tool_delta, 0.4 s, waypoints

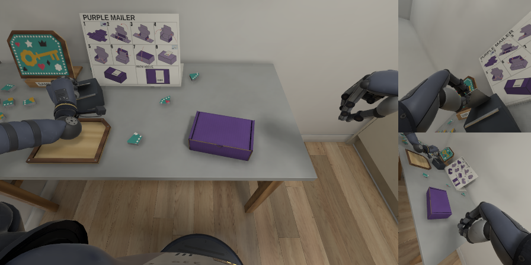R 328 308 270, -11 98 13, -63 -17 76, 0, tips 15 42 124, 24 50 125, 6 50 125, -10 42 61, -22 40 55. L -471 463 549, -33 53 78, 21 85 -49, 0, tips 14 -41 123, 24 -51 125, 6 -51 125, -10 -41 57, -22 -41 52. Base. Camera 602, 0 81 58, 100 0 0

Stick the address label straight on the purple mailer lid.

R500500500t500503500i500499500m501498499r500500500l500500500 L514454456500503502500t502483493i497510496m499511493r500499499l500499499 B500500500
